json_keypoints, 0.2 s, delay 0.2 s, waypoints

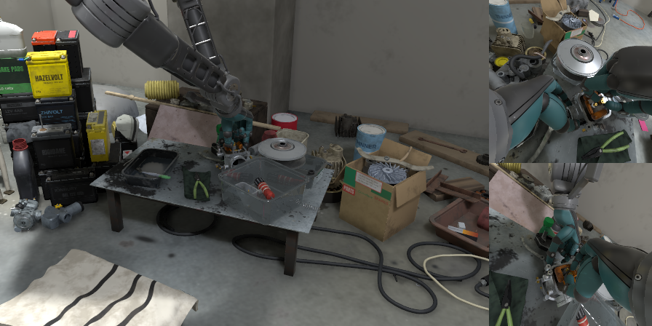R 489 16 97, 1 0 -100, 48 88 0, 4, tips 18 33 107, 18 61 108, 6 43 74, -10 40 66. L 477 64 58, -28 -70 -66, -89 -8 46, 17, tips 15 -24 125, 15 -69 125, 7 -43 68, -10 -41 61. Base. Camera 459 -1126 639, 4 89 -46, 100 -4 2
{"right": {"points": [488.3, 16.8, 217.0, 483.3, 5.9, 97.1, 494.6, 26.8, 97.0], "thumb": [17.8, 33.4, 106.9], "index": [17.9, 61.2, 108.1], "middle": [6.3, 43.2, 73.7], "ring": [-9.9, 40.1, 65.6]}, "left": {"points": [510.7, 147.2, 137.5, 460.7, 62.3, 66.6, 493.7, 65.2, 49.6], "thumb": [15.0, -24.2, 124.6], "index": [15.0, -69.3, 124.7], "middle": [6.7, -43.4, 67.9], "ring": [-10.0, -41.4, 61.1]}, "base": [0.0, 0.0, 0.000]}

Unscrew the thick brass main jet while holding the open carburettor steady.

{"right": {"points": [487.2, 17.9, 216.6, 481.1, 7.7, 96.6, 494.5, 26.8, 96.6], "thumb": [17.9, 33.8, 106.6], "index": [17.7, 60.9, 107.9], "middle": [6.1, 43.8, 74.4], "ring": [-9.9, 40.2, 65.6]}, "left": {"points": [510.0, 147.9, 136.8, 466.4, 63.6, 62.5, 486.5, 65.3, 52.1], "thumb": [13.7, -28.0, 123.9], "index": [15.4, -66.1, 124.2], "middle": [6.7, -43.5, 67.8], "ring": [-9.9, -40.9, 61.3]}, "base": [0.1, 0.2, -0.001]}
